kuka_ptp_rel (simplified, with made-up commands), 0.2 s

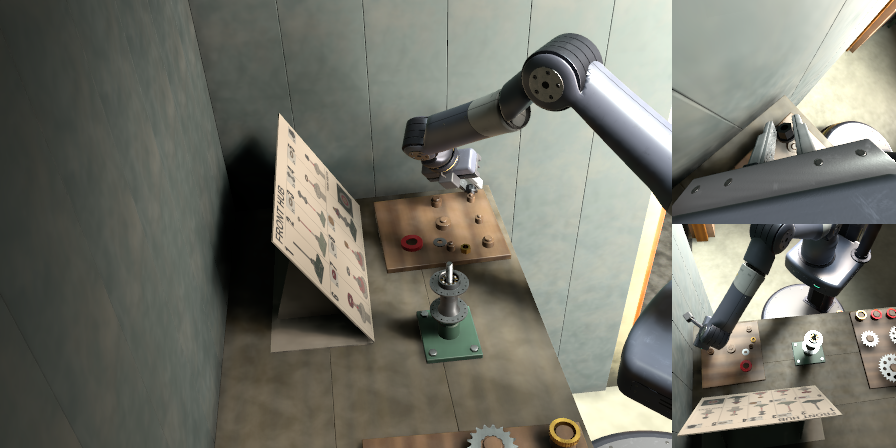R joints -1 68 55 -40 70 -93, 630 -126 838, -10 -61 -78, -91 -27 33, 25. Torso joints 502. Camera -61 926 1727, 58 -54 -62, -73 -68 -9

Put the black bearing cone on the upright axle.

GRIP(14.7)
